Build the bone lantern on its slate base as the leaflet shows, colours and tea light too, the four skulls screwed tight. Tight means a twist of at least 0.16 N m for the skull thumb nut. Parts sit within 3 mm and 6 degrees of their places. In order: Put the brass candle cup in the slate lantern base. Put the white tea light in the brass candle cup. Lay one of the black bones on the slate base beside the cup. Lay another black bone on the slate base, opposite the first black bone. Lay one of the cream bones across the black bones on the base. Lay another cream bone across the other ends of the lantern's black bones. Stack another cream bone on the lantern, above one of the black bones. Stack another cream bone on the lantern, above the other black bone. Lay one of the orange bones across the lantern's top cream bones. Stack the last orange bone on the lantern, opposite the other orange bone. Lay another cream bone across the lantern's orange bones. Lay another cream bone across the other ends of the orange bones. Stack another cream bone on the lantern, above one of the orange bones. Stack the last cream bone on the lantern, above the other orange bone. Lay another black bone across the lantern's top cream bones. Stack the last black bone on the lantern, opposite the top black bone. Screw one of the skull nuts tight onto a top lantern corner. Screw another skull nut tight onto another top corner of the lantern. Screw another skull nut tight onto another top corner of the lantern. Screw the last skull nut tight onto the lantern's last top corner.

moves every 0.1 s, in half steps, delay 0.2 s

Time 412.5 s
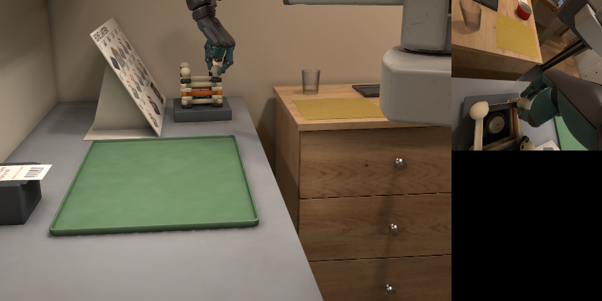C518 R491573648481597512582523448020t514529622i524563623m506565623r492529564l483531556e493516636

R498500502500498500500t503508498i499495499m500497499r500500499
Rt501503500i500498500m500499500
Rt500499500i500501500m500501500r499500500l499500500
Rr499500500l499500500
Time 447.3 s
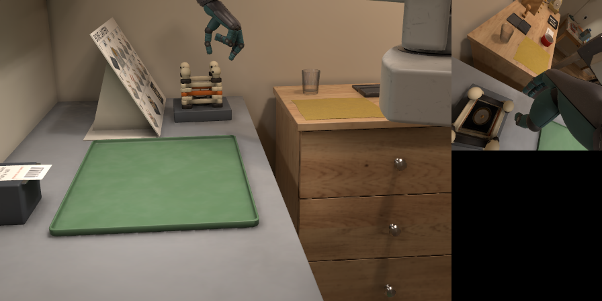C518 R499558639477597500597523502055t515513622i524583623m506583623r492531578l482532570e500504620

R569466427500458498500
R553474443500466498500
R537482459500476500500
R518490480500488500500
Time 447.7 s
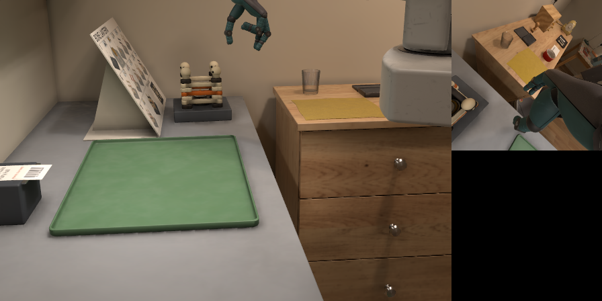C518 R513551624478597494593523529059t515510622i524585623m506585623r492531578l482532570e516498601

hold
R498502502
hold
hold
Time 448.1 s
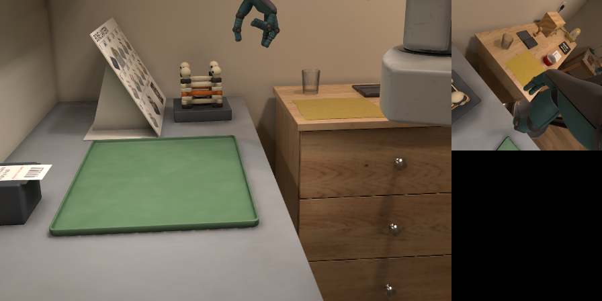C518 R514550623478597493592523532059t515510622i524585623m506585623r492531578l482532570e520497597

hold
hold
hold
hold
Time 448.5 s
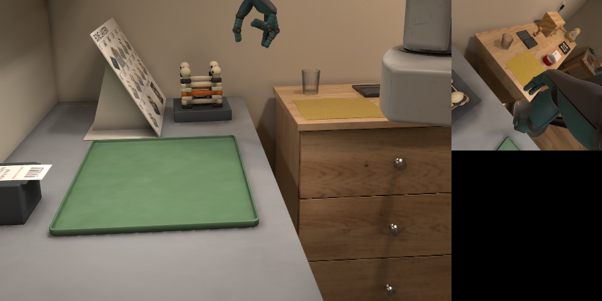C518 R514550623478597493592523532059t515510622i524585623m506585623r492531578l482532570e519498597

hold
hold
hold
hold
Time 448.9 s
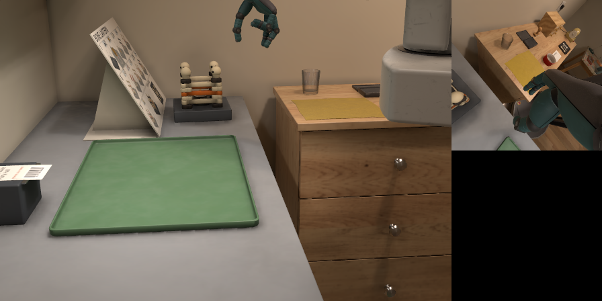C518 R514550623478597493592523532059t515510622i524585623m506585623r492531578l482532570e519498597

done
